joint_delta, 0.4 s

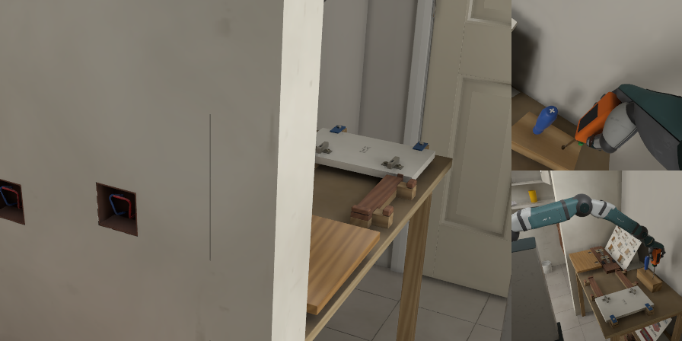R joints 91 73 54 11 6, 66 -774 230, 6 -9 -99, -9 -99 8, 34, tips 4 20 123, 24 67 125, 7 71 126. Torso joints 921. Base. Camera 1769 135 825, -81 -43 -41, -48 88 2

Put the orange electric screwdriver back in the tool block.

R500514493493500485t507540486i498480493m499478491 B500500500
